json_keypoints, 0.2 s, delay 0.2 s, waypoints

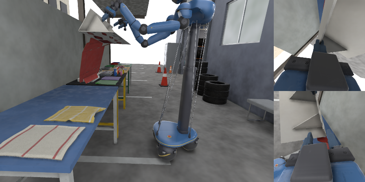R 707 16 1487, 56 68 -47, 82 -39 42, 50. L 808 247 1503, 61 38 -69, -79 31 -52, 3. Base. Camera 534 1665 1232, -3 -97 -26, -100 3 3
{"right": {"points": [640.1, -65.7, 1542.9, 678.5, 29.8, 1472.0, 736.2, 2.6, 1501.5]}, "left": {"points": [734.7, 201.6, 1586.1, 798.9, 250.9, 1496.7, 817.0, 243.7, 1508.7]}, "base": [0.0, 0.0, 0.000]}

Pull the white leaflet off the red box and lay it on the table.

{"right": {"points": [672.2, -30.4, 1518.3, 709.5, 68.8, 1451.9, 767.3, 42.1, 1481.7]}, "left": {"points": [732.2, 202.0, 1587.4, 798.3, 250.5, 1499.2, 814.0, 244.4, 1509.8]}, "base": [-0.1, -0.1, 0.000]}
